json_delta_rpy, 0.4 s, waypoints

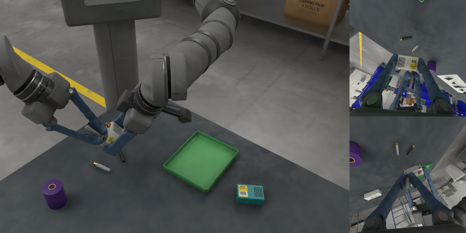R 583 -108 134, 8 60 -80, -79 53 32, 8. L 573 -67 113, -38 -41 -83, 89 -39 -21, 59. Camera 1153 -84 653, -74 20 -65, 26 97 1

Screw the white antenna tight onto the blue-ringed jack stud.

{"right": {"position": {"x": 0.5, "y": 0.8, "z": -1.0}, "rotation": {"roll": -0.1, "pitch": -0.1, "yaw": 0.4}, "grip": 0.19}, "left": {"position": {"x": -0.2, "y": 0.5, "z": -1.4}, "rotation": {"roll": 0.1, "pitch": 0.0, "yaw": 0.0}, "grip": 0.36}}
